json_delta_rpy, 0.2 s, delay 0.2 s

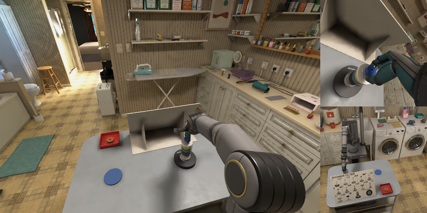R 525 -115 1021, -1 1 -100, 94 -34 -2, 22, tips 11 21 104, 19 57 105, 3 56 105. Base. Camera 27 139 1537, 84 -19 -51, -22 -98 0

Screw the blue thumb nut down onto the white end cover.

{"arm": {"position": {"x": 1.3, "y": -0.3, "z": 0.3}, "rotation": {"roll": 0.3, "pitch": -0.3, "yaw": -23.6}, "grip": 0.10}}
